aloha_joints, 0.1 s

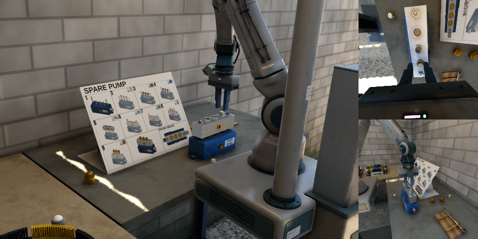R joints -38 26 -66 126 32 47 33, 419 -124 176, 0 -1 -100, 99 12 0, 26. Torso joints 577. Base. Camera -537 844 587, 74 -59 -33, -61 -79 4
[-0.655, 0.455, -1.160, 2.204, 0.562, 0.822, 0.580, 0.23, 0.577, 0.000, 0.000, 0.000]

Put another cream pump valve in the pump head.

[-0.940, 0.386, -1.316, 2.311, 0.438, 0.743, 0.823, 0.23, 0.577, 0.000, 0.000, 0.000]
